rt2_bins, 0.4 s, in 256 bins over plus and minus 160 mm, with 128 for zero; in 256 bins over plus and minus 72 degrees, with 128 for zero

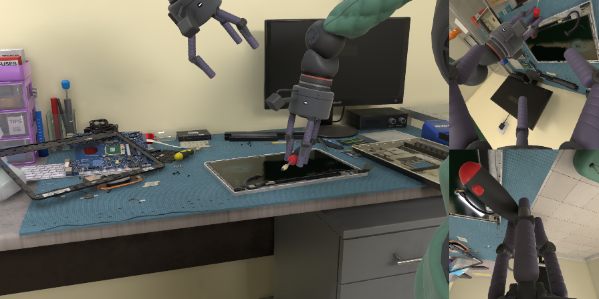R 653 61 82, 0 21 -98, -64 -75 -16, 28. L 645 193 296, 3 -64 -77, 2 77 -64, 102. Camera -185 429 364, 93 -24 -28, -25 -97 -2

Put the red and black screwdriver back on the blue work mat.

0 128 127 109 113 129 68 254 128 128 128 128 128 128 0
